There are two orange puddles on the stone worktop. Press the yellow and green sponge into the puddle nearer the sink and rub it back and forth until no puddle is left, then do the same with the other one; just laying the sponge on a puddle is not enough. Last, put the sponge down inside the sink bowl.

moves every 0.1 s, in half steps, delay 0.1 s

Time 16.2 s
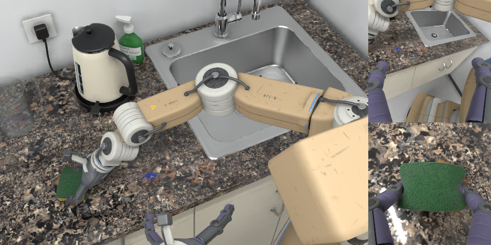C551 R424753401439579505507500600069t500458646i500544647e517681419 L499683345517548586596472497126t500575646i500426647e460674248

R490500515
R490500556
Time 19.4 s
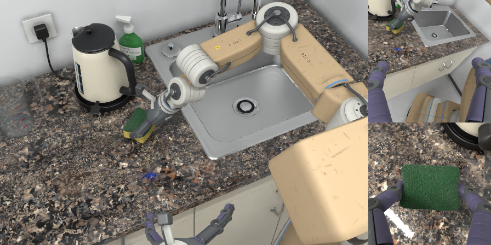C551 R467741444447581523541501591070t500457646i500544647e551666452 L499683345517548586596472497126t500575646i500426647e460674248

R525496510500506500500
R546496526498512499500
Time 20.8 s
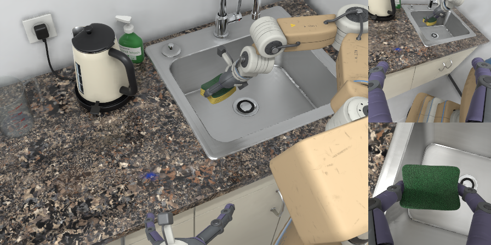C551 R524742479468585542580501560070t500457646i500544647e597672457 L499683345517548586596472497126t500575646i500426647e460674247

R560572553500512497500
R540592543
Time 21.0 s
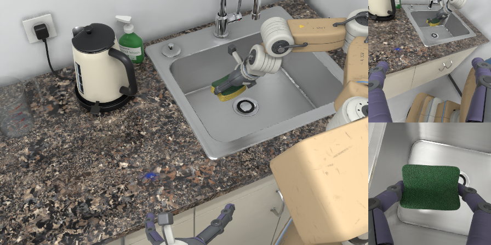C551 R532748485471585543583500555070t500457646i500544647e603674456 L499683345517548586596472497126t500575646i500426647e460674247

R520600535
R504606527
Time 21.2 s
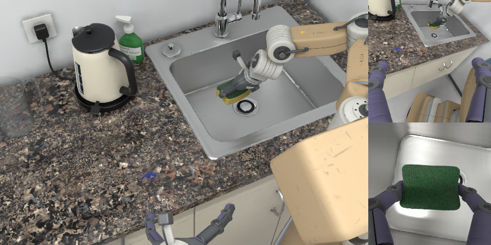C551 R535759490473586544584500554070t500457646i500544647e605675455 L499683345516548586596472497126t500575646i500426647e460674247

R493608521
R487604515
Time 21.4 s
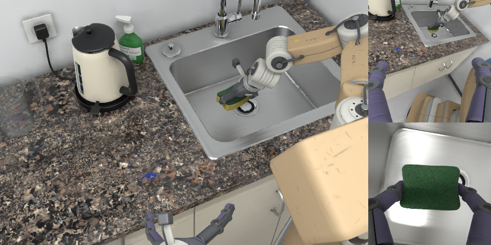C551 R535770493473586544585499553070t500457646i500544647e602676456 L499683345516548586596472497126t500575646i500426647e460674247

R488592511
R491570505
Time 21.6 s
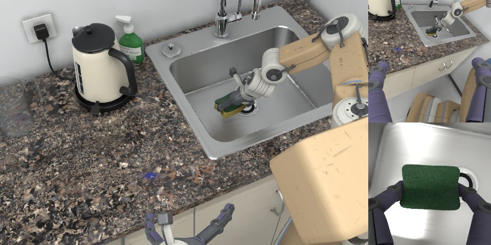C551 R534781495473586544585499553070t500457646i500544647e594679458 L499683345516548586596472497126t500575646i500426647e460674247

R493552502
R493536502
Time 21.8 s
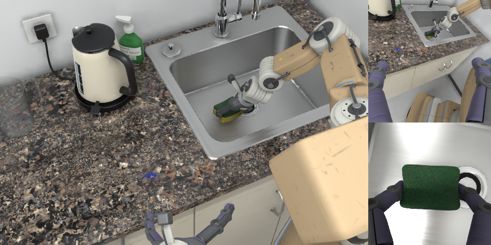C551 R533788496472585544584500554070t500457646i500544647e588682458 L499683345516548586596472497126t500575646i500426647e460674247

R496524502
R497512497
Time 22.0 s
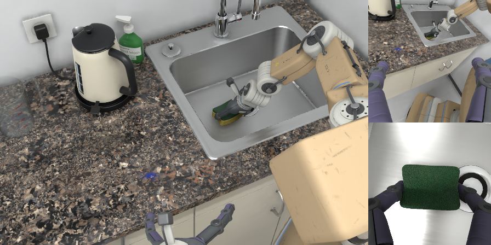C551 R533792497472585544584500554070t500457646i500544647e585685458 L499683345516548586596472497126t500575646i500426647e460674247

hold
R500496497502500501500
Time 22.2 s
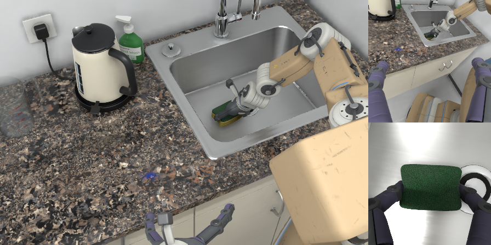C551 R532793497472585544584500554070t500457646i500544647e583686458 L499683345516548586596472497126t500575646i500426647e460674247

R501496498
hold
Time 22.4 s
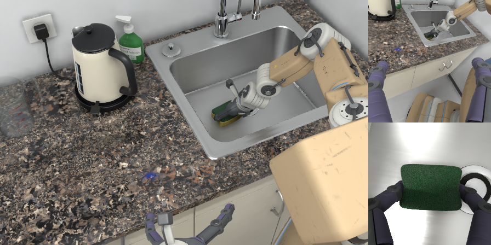C551 R532793497472585544584500554070t500457646i500544647e583686458 L499683345516548586596472497126t500575646i500426647e460674247

Rt500504500i500493500
Rt500498501i500500501
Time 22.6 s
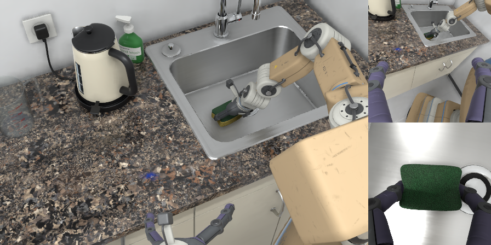C551 R532793497472585544584500554070t500457646i500544647e583686458 L499683345516548586596472497126t500575646i500426647e460674247

Rt500487501i500511501
Rt500481500i500518500
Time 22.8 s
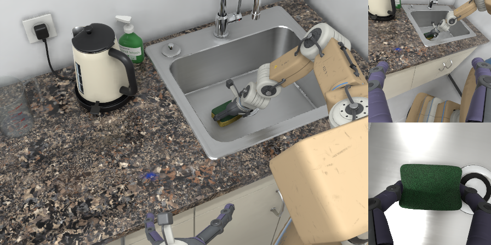C551 R532793497472585544584500554076t500454647i500547648e583686458 L499683345517548586596472497126t500575646i500426647e460674247

Rt500482499i500516499
Rt500488498
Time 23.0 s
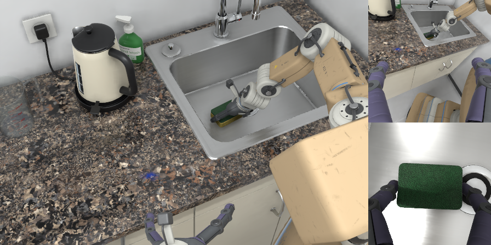C551 R532793497472585544584500554100t500441647i500558648e583686458 L499683345517548586596472497126t500575646i500426647e460674247

Rt500496499i500504499
hold
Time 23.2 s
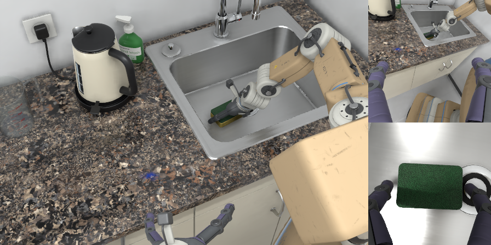C551 R532793497472585544584500554113t500434646i500564647e583686458 L499683345517548586596472497126t500575646i500426647e460674247

Rt500502500
hold
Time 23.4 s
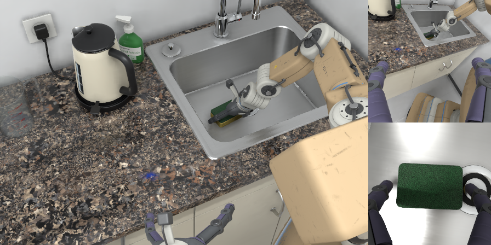C551 R532793497472585544584500554113t500434646i500564647e583686458 L499683345517548586596472497126t500575646i500426647e460674247

R501494498
R503486497
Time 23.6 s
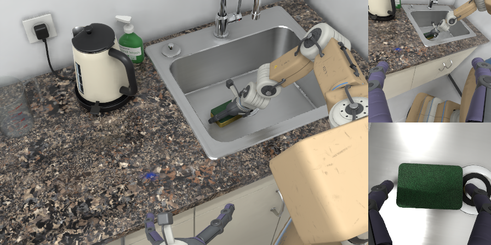C551 R532793497472585544584500554112t500435646i500564647e583686458 L499683345517548586596472497126t500575646i500426647e460674247

R504476493
R506458489
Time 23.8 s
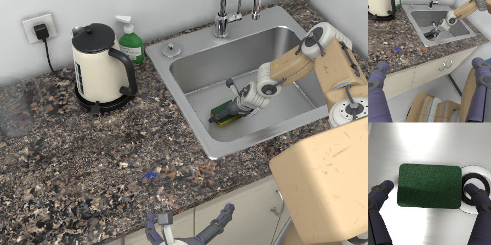C551 R532792497472585544584500554112t500436646i500564647e584686458 L499683345517548586596472497126t500575646i500426647e460674247

R509438486
R514420480
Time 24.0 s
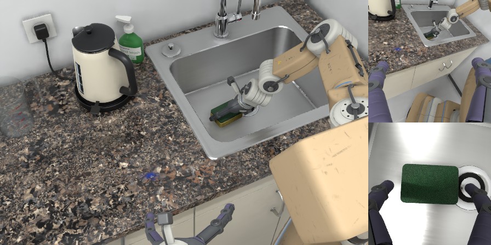C551 R533787496472585545584500554112t500436646i500564647e587684458 L499683345517548586596472497126t500575646i500426647e460674247

R516406474
R520402467
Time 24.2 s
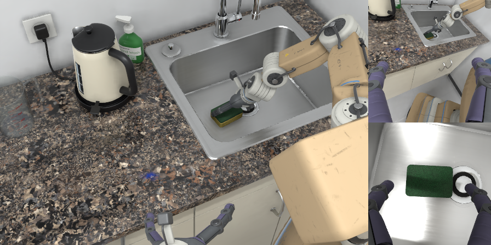C551 R535779493472585544584500554112t500436646i500564647e593680458 L499683345517548586596472497126t500575646i500426647e460674247

R522404464
R523406462
